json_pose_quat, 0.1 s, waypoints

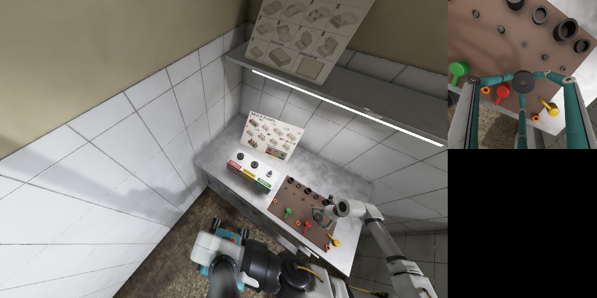R 362 -506 64, 0 0 -100, -33 -94 0, 47, tips 0 -28 199, 28 16 199, -27 15 199. Base. Camera 45 8 1095, 51 17 -84, 31 -95 -1
{"arm": {"position": [0.362, -0.506, 0.064], "rotation": [0.001, 0.986, -0.168, 0.001], "gripper": 0.047, "thumb": [0.000, -0.028, 0.199], "index": [0.028, 0.016, 0.199], "middle": [-0.027, 0.015, 0.199]}, "base": [0.000, 0.000, 0.000]}

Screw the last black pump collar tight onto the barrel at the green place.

{"arm": {"position": [0.394, -0.443, 0.124], "rotation": [0.000, 0.998, 0.060, 0.001], "gripper": 0.033, "thumb": [0.000, -0.018, 0.196], "index": [0.013, 0.007, 0.195], "middle": [-0.012, 0.007, 0.195]}, "base": [0.000, 0.001, 0.000]}
